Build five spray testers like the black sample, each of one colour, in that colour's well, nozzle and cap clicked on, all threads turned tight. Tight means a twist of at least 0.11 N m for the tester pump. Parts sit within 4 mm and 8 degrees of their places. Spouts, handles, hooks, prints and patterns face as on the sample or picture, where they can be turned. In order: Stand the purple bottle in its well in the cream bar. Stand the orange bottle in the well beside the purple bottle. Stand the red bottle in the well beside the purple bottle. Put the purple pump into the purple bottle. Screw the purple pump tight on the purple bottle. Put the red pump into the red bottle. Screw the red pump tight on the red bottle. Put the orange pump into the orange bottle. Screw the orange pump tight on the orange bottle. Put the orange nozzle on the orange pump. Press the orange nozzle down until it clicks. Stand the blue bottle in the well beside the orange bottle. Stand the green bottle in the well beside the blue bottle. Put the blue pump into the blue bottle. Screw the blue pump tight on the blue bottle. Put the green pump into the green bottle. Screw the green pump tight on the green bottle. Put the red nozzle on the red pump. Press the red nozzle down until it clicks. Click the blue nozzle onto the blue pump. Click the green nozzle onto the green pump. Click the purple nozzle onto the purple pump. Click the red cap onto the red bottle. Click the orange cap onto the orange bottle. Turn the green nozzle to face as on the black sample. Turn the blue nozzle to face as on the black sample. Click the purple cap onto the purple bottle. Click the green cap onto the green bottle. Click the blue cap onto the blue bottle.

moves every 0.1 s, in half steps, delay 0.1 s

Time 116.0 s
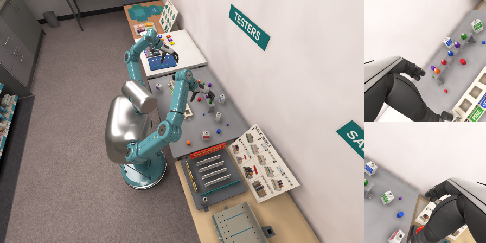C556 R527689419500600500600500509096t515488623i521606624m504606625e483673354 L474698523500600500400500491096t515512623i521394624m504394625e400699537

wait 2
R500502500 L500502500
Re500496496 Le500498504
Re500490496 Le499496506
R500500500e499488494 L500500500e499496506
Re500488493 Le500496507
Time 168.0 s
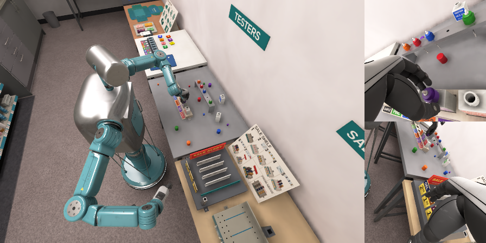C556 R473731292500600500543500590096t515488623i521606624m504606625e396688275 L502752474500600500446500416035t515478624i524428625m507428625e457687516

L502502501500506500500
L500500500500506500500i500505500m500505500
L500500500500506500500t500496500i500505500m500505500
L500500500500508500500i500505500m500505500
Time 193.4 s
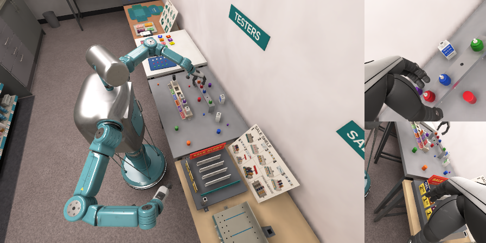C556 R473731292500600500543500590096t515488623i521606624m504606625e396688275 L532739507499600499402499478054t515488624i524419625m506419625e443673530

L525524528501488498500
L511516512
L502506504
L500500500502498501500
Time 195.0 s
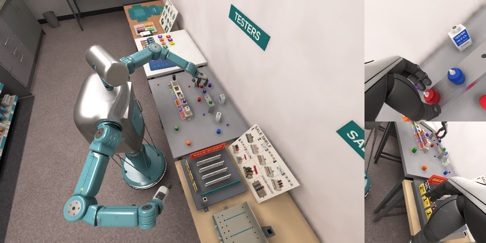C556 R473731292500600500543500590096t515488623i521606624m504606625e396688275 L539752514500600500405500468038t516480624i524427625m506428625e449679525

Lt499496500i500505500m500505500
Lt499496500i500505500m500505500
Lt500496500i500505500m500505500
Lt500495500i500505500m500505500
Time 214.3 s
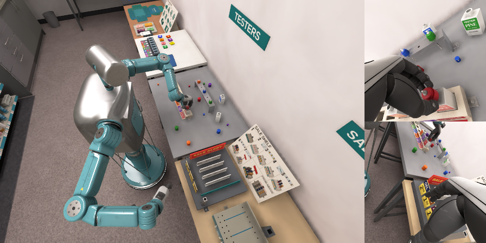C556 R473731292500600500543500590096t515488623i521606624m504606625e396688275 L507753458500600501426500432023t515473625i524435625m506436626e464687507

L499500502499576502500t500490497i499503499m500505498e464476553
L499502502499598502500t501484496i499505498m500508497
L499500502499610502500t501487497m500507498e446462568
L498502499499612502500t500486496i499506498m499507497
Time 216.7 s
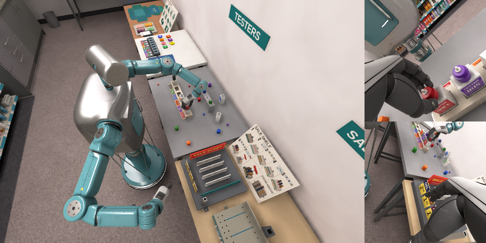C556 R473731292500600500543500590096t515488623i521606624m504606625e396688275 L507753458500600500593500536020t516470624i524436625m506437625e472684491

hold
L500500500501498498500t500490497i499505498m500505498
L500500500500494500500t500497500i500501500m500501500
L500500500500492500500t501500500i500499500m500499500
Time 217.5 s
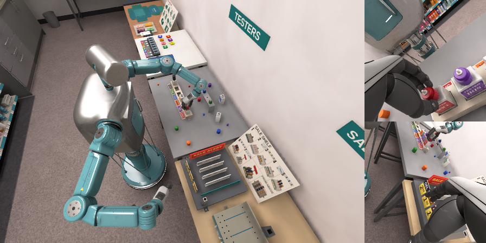C556 R473731292500600500543500590096t515488623i521606624m504606625e396688275 L507753458500600500587500549024t515473624i524434625m506434625e471684494

L500500500498392499500
L499498502498382499500e437484600
L499498502498384499500
L500498500498396499500i500499500e446470568
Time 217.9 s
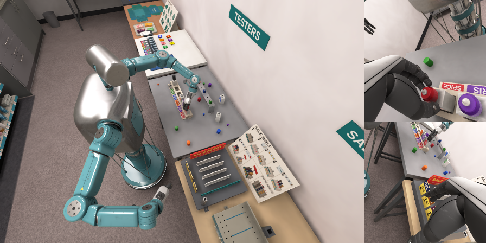C556 R473731292500600500543500590096t515488623i521606624m504606625e396688275 L507753458500600501532499595034t515478624i524429625m506429625e461682513

L500500500498408499500
L500500500498420499500
L498498499498436499500
L499498497498448499500e501450498
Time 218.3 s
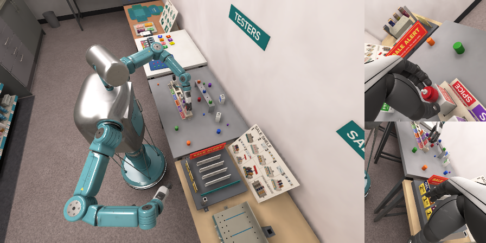C556 R473731292500600500543500590096t515488623i521606624m504606625e396688275 L507753458500600501464499593035t515478624i524428625m506428625e452675523

L498500499500452500500e502462497
L498500499499452502500
L498502499499450502500e487524513
L501500498500436500500e479560518
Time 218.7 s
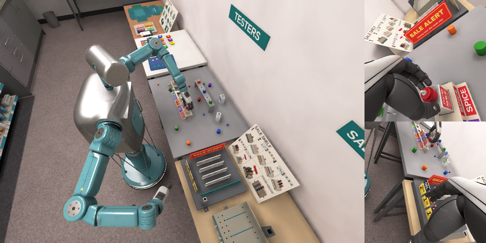C556 R473731292500600500543500590096t515488623i521606624m504606625e396688275 L507753458500600501433499574035t515478624i524428625m506428625e452668524

L503500502501416498500
L505498503501398498500
L503498499499388497500e535544463
L503498499499382497500
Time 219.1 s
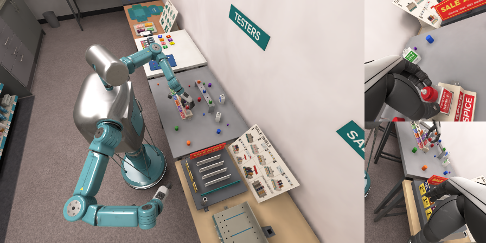C556 R473731292500600500543500590096t515488623i521606624m504606625e396688275 L507753458499600501403499526035t515478624i524428625m506428625e450680525

L503500499501382498500e561536425
L500500500503396499500e558522423
L498500499503416499500
L498500499502446501500
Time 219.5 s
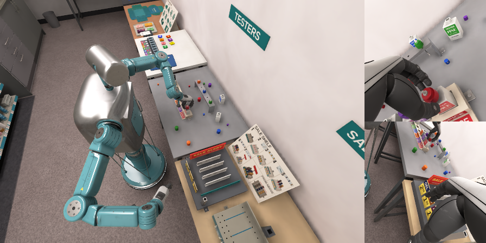C556 R473731292500600500543500590096t515488623i521606624m504606625e396688275 L507753458500600500416500446035t515478624i524428625m506428625e461687511

L498502499
L500500500500496500500
hold
Lt500499500i500501500m501501500
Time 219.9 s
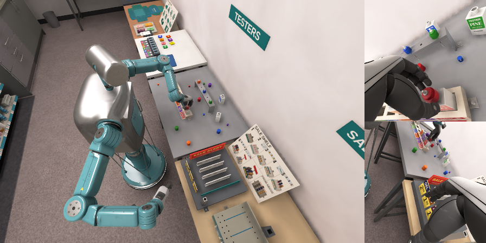C556 R473731292500600500543500590096t515488623i521606624m504606625e396688275 L507753458501600500431501428035t515478624i524428625m506428625e464690506

L500502500500502500500t500495500i500504500m501505500
L500500500500504500500
L500500500500506500500t500495500i500504500m500505500
L500500500500506500500t500496500i500504500m500506500
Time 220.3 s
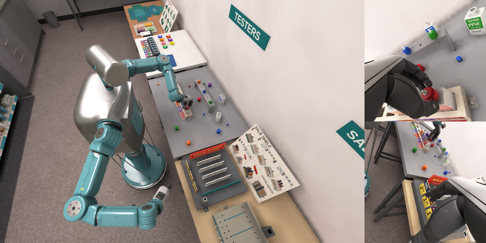C556 R473731292500600500543500590096t515488623i521606624m504606625e396688275 L507753458501600500430501429027t515474624i524431625m507433626e464690506

L500500500500508500500t500496500i500504500m500506500e501490503
L500500500500510500500t500499500i500504500m500501500
L500500500500524500500t500501500i500505500
L500502500500544500500t500497499i500501500m500503499
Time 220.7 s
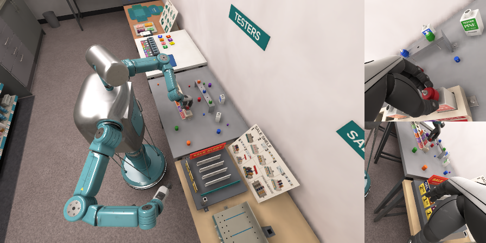C556 R473731292500600500543500590096t515488623i521606624m504606625e396688275 L507753458501600500425501434023t515473625i524435625m507436626e463688507

L500502500500570500500t500491498i499502499m499506498
L500500500501596503500t501485496i499504498m499508497e454466566
L500500500501610503500t501484496i499506498m499508497
L500500500500612500500t501484495i499507498m500509497e447464559
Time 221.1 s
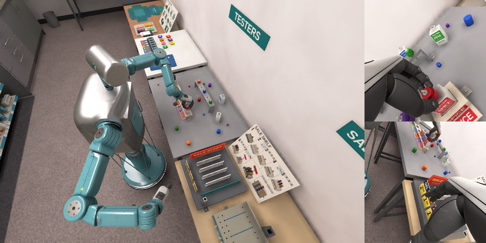C556 R473731292500600500543500590096t515488623i521606624m504606625e396688275 L507753458500600501401500486020t516471624i524436625m506437625e457684517

L499500502497602501500t500483495i499508498
L498500499499590502500e484452518
L498502499499580502500t500484495m500509496e507440497
L500500500499566502500
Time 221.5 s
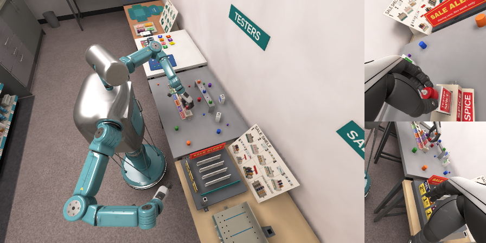C556 R473731292500600500543500590096t515488623i521606624m504606625e396687275 L507753458500600501416499555019t516470624i524436625m506437626e449676525

L502500501498552499500
L503500499500544500500e512486489
L503500499500546500500e498528503
L500500500500554500500e492562509
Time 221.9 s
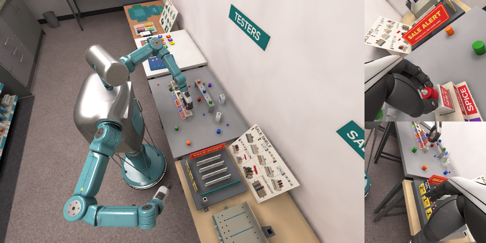C556 R473731292500600500543500590096t515488623i521606624m504606625e396688275 L507753458500600501443499582019t516471624i524436625m507437625e453667522

L499500502500562500500
L499500502502580501500e514564481
L498500499502600501500
L498502499500612500500
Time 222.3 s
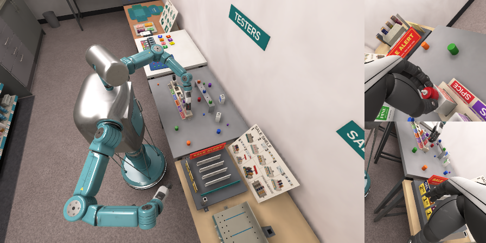C556 R473731292500600500543500590096t515488623i521606624m504606625e396688275 L507753458500600501491499600019t516471624i524436625m507437625e453680522

L500502500500616500500
L500502500502614501500e565506404
L500500500502612501500
L499500502502596501500e545492413
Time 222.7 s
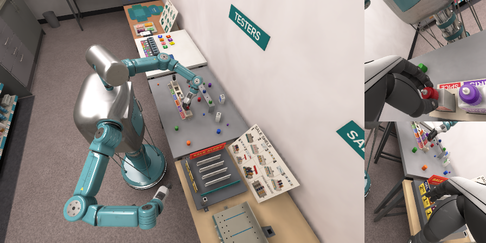C556 R473731292500600500543500590096t515488623i521606624m504606625e396688275 L507753458500600500568500574019t516471624i524436625m507437625e465686506

L499500502503574499500
L501500503503544499500
hold
hold
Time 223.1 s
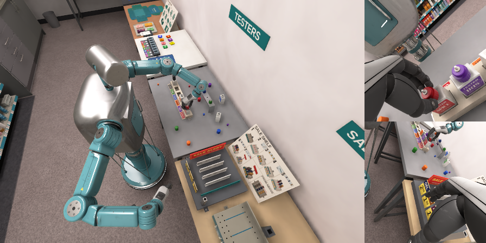C556 R473731292500600500543500590096t515488623i521606624m504606625e396688275 L507753458500600500593500536019t516471624i524436625m507437625e472685492

hold
L500500500
Lt500490497i499504499m499506498
L500500500500498500500t500498500i500501500m500501500
L500500500500494500500t500501500i500499500m500499500
L500500500500490500500t500501500i500498500m500498500
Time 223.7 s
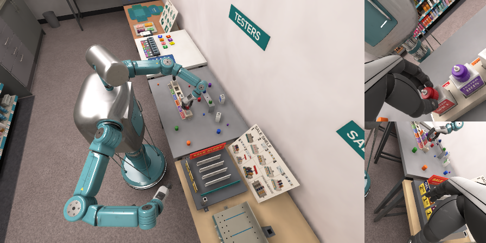C556 R473731292500600500543500590096t515488623i521606624m504606625e396688275 L507753458500600500593500537020t515471624i524436625m506437625e472685491

L500500500500484500500t500501500i500498500m500498500
L500500500500470500500t500502500i500497500m500497500
L500502500501446498500t500506500i500494500m500493500e479494548
L499502502501414498500
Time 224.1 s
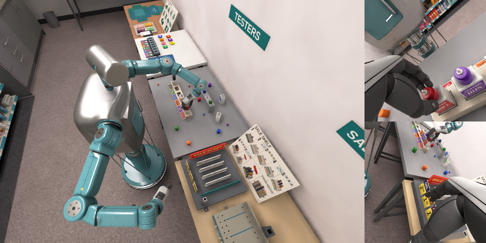C556 R473731292500600500543500590096t515488623i521606624m504606625e396688275 L507753457500600500587500549025t515473625i524433625m506434626e471685494

L499500502498392499500t500504500e446492598
L499498502498382499500t500501500
L500498500498384499500e436480587
L500498500498396499500
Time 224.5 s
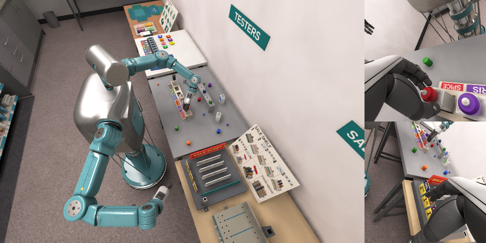C556 R473731292500600500543500590096t515488623i521606624m504606625e396688275 L507754458501600502533498594036t515478625i524428625m506428626e461683513

L500498500498408499500
L500500500498422499500e474462531
L500500500497436498500e489452514
L500498500498446499500
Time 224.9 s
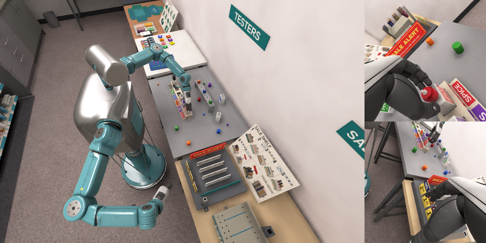C556 R473731292500600500543500590096t515488623i521606624m504606625e396688275 L507754458500600502465499594036t515478625i524428625m506428626e452677523

L498498499499450502500e495472504
L497500498499450502500
L500502500500448500500
L501500498500438500500
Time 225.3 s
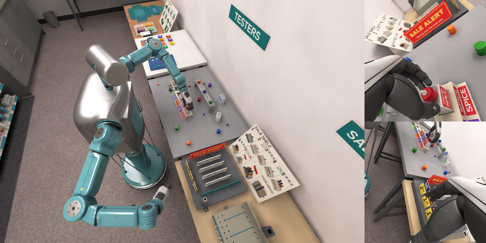C556 R473731292500600500543500590096t515488623i521606624m504606625e396687275 L507753458500600501433499574036t515478625i524428625m506428626e451671524

L503500499498424499500
L503498502499412497500
L504498500499398497500e528542470
L503498499499386497500
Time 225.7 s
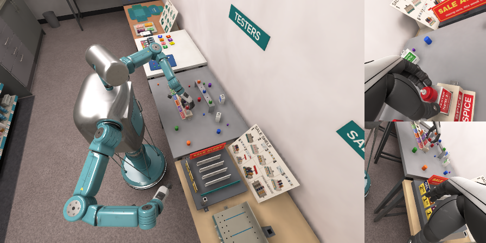C556 R473731292500600500543500590096t515488623i521606624m504606625e396687275 L507754458499600501407499538036t515478625i524428625m506428626e450680525

L501500498501382498500e559538428
L501500498500388500500
L499500497500412500500
L498502499502440501500e530518453
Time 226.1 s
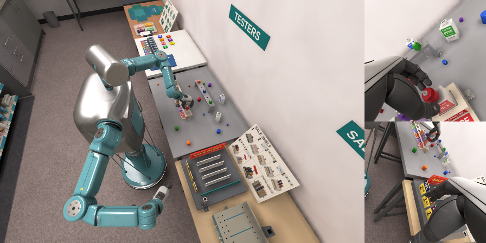C556 R473731292500600500543500590096t515488623i521606624m504606625e396687275 L507753458501600500413500450036t515478625i524428625m506428626e460688512

L500502500502470501500
L500500500502490501500
hold
hold
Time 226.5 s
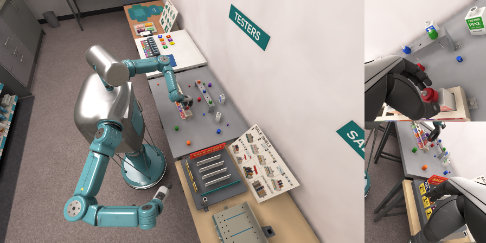C556 R473731292500600500543500590096t515488623i521606624m504606625e396688275 L507753458501600500431501428036t515478625i524428625m506428626e464690506

L500500500500504500500t500496500i500503500m500504500
L500500500500506500500t500494500i500505500m500506500
L500500500500506500500i500505500
L500502500500506500500t500495500i500505500m500506500
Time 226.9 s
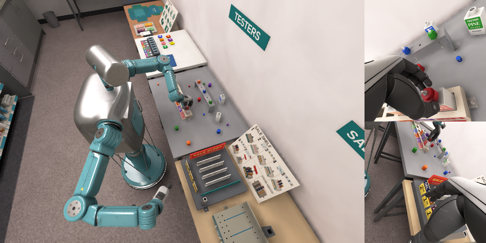C556 R473731292500600500543500590096t515488623i521606624m504606625e396688275 L507753458500600500429501429030t515476625i524431625m506431626e464690506

L500502500500508500500t500495500i500505500m500506500
L500500500500512500500t500498500i500505500m500503500
L500500500500530500500t500500499i500503500m500500499
L500502500500552500500t500493498i499502499m500504498
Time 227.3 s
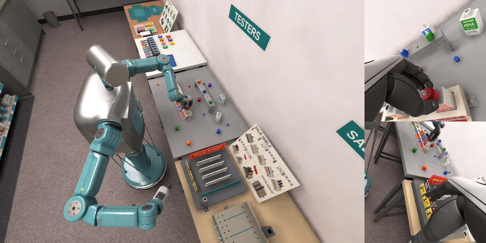C556 R473731292500600500543500590096t515488623i521606624m504606625e396688275 L507753458501600501425501434022t515472625i524436626m506436626e463690508

L499502502500578500500t501485496i499505498m500507497e462472557
L499500502499600502500t501486497
L500500500499612502500t501486496i499506498m499508497e444462566
L500502500500612500500t501485496i499507498
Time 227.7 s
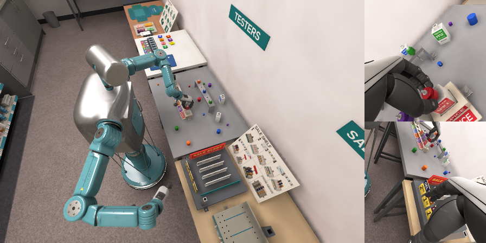C556 R473731292500600500543500590096t515488623i521606624m504606625e396688275 L507754458500600501404501472020t516471624i524436625m507436625e456685518

L498500499500600500500t501483495i499508498m499509497
L498500499499588502500m500509497e493448512
L500502500499576502500e515432491
L502500501497562501500
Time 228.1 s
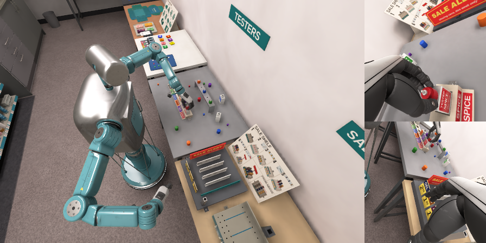C556 R473731292500600500543500590096t515488623i521606624m504606625e396687275 L507754458500600501415499553019t515471624i524436625m506436625e449676525

L502500501500550500500e513468487
L502500501501546498500e505510496
L501500498500552500500e493548507
L500500500500558500500
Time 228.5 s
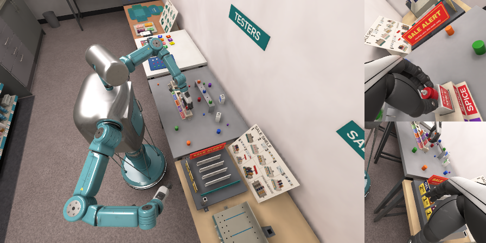C556 R473731292500600500543500590096t515488623i521606624m504606625e396687275 L507754458501600501443500582019t515471624i524436625m506436625e452669523

L500500500500570500500e506564490
L498500499502590501500
L498502499502606501500
L500502500500614500500
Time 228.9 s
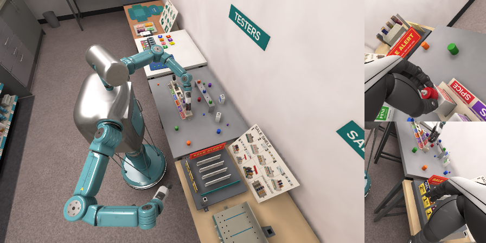C556 R473731292500600500543500590096t515488623i521606624m504606625e396688275 L507754458500600501491499600019t515471624i524436625m506436625e454682521

L500500500500614500500
L498500499502614501500e562506402
L500502500502606501500
L500502500503586499500e538488420
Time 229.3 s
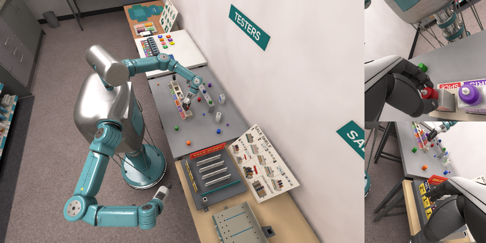C556 R473731292500600500543500590096t515488623i521606624m504606625e396688275 L507754458500600499567500574019t515471624i524437625m506436625e466687503

L499500502503560499500
L501500503503532499500
L501502503503510499500
hold
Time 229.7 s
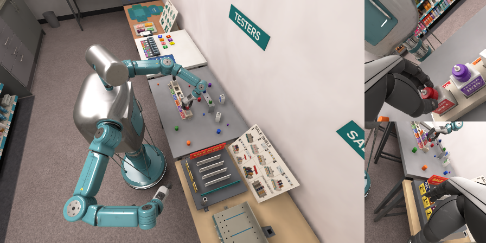C556 R473731292500600500543500590096t515488623i521606624m504606625e396687275 L507754457500600499593500536019t515471624i524437625m506437626e472685491

hold
hold
L500500500500498500500t501486496i498507498m500507497
L500500500500494500500t500494499i499503499m500503499
L500500500500492500500t500501500i500499500m500499500
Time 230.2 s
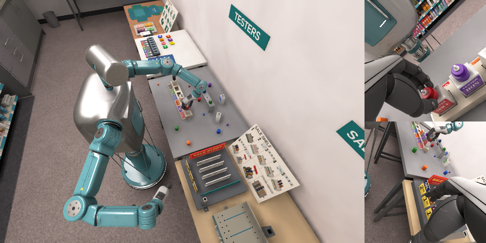C556 R473731292500600500543500590096t515488623i521606624m504606625e396687275 L507754458500600500593500536019t515471624i524437625m506436626e472685491

L500500500500488500500t500501500m500499500
L500500500500476500500t500501500i500498500m500498500
L500500500500458500500t500501500i500497500m500498500
L499502502500428500500t501504500i500495500m500495500e471496565
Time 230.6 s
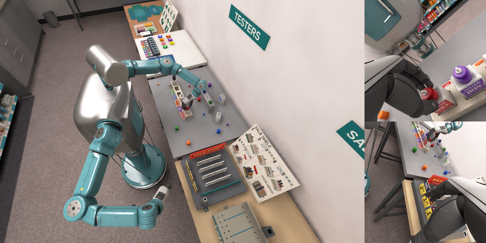C556 R473731292500600500543500590096t515488623i521606624m504606625e396687275 L507754457500600500589500546023t515473625i524435625m506435626e471685494

L500500500501400498500t501506500i500494500m500494500
L501498503500384500500
L502498501498382499500t500502500e433486595
L500500500498392499500
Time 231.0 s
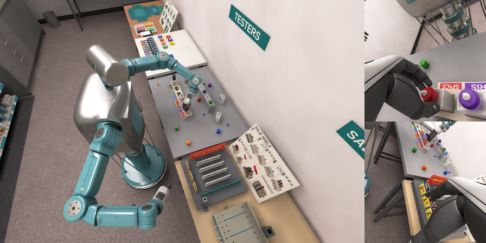C556 R473731292500600500543500590096t515488623i521606624m504606625e396688275 L507754458500600502541498591034t515478625i524429625m506429626e462685510

L500498500498402499500e452470557
L500500500498414499500
L500498500498430499500e482454522
L498498499498442499500
